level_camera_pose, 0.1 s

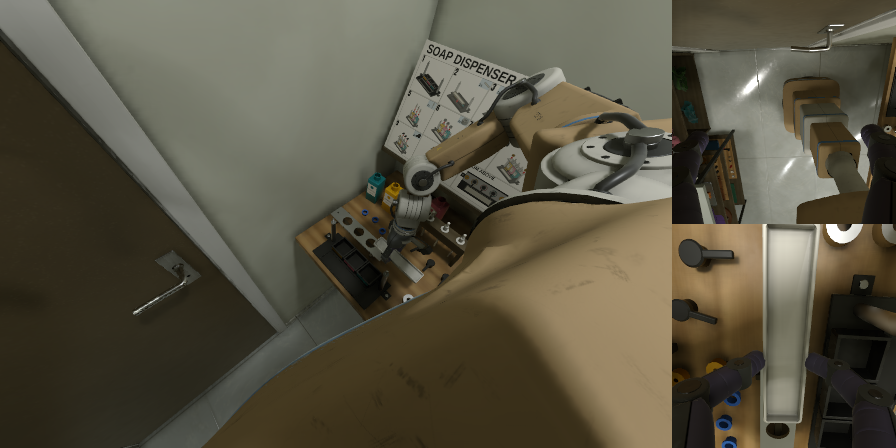R 176 655 348, 2 100 2, -76 3 -65, 32, tips 0 -23 145, 0 25 146. L -420 170 71, 0 100 0, 77 0 64, 126, tips 0 75 146, 0 -74 147. Base. Head -40 55. Camera 1584, 0 82 57, 100 0 0
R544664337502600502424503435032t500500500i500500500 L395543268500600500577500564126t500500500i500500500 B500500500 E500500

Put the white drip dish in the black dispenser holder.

R534658342505600503424506435017t500517494i500475491
